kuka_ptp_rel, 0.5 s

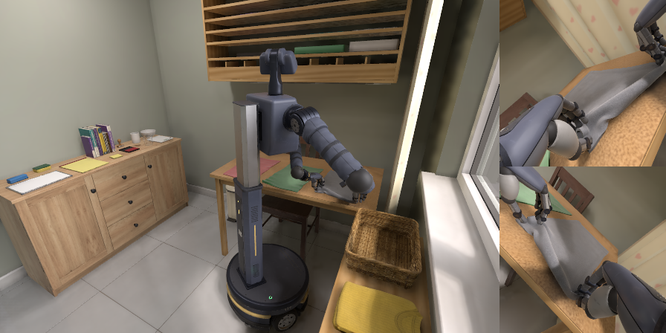R joints 13 60 -51 101 78 -21 -35, 429 -229 59, 12 15 -98, 63 75 19, 0, tips 14 42 123, 21 53 126, 5 47 124, -13 47 121, -27 49 109. L joints 48 3 -123 101 -7 -110 127, 346 -21 62, 37 5 -93, -92 -14 -37, 21, tips 15 -31 124, 21 -66 125, 4 -66 126, -13 -67 122, -28 -69 109. Torso joints 763. Base. Camera -574 -1112 788, 36 85 -39, 91 -40 -3

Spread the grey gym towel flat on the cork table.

R: PTP_REL {A1 -0.05, A2 0.04, A3 -0.01, A4 0.00, A5 0.10, A6 0.08, A7 -0.11}
L: PTP_REL {A1 -2.96, A2 1.26, A3 3.05, A4 1.02, A5 -3.51, A6 0.54, A7 -4.43}
L: GRIP(78.9)
L: SET_thumb({thumb_x 1.3, thumb_y 28.4, thumb_z -3.4})
L: SET_index({index_x 0.0, index_y -11.9, index_z 0.0})
L: SET_middle({middle_x -0.1, middle_y -12.3, middle_z 0.2})
L: SET_ring({ring_x 0.0, ring_y -12.1, ring_z 0.0})
L: SET_little({little_x -0.1, little_y -11.9, little_z 0.3})
